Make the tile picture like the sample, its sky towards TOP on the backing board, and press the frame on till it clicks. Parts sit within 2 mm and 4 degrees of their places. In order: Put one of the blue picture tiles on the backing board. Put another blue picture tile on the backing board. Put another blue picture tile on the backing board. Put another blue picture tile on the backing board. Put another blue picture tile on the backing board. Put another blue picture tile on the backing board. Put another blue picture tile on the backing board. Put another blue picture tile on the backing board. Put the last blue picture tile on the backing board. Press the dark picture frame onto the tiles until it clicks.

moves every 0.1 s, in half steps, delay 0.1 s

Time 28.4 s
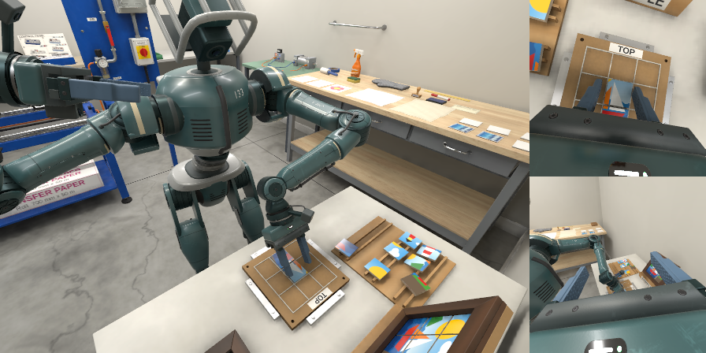C535 R456534346596516523526477406110e363586353 L525646352534583455420500439054e564579419

L593470521497502497500
L603476522495502496500
L606482524495502496500e549480583
L608486523495504496500e542484585
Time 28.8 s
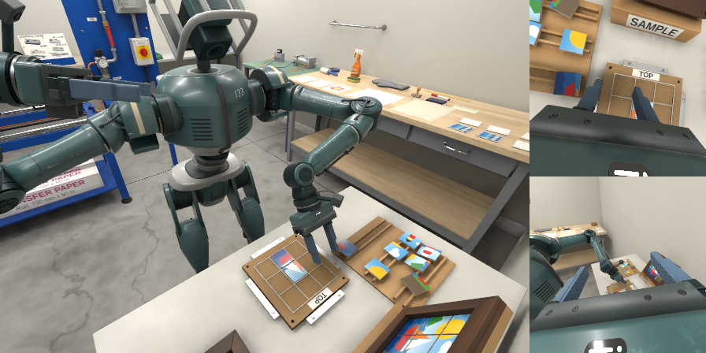C535 R456534347596516523526477406110e363586353 L544639356535581452419500441054e576574434

L608492523495504496500e535492587
L609498524494502495500e529496585
L609502524494502495500e521498579
L606508524494504495500e515502571
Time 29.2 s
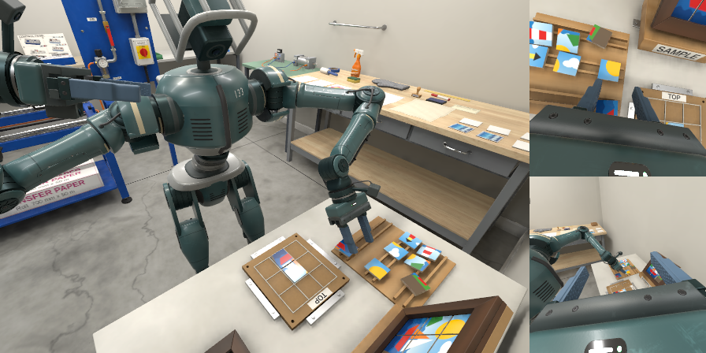C535 R456534347596516523526477406110e363586353 L568637362536577448418500443054e583572453

L603514522493504497500e509506562
L586520518
L563524515
L538524507
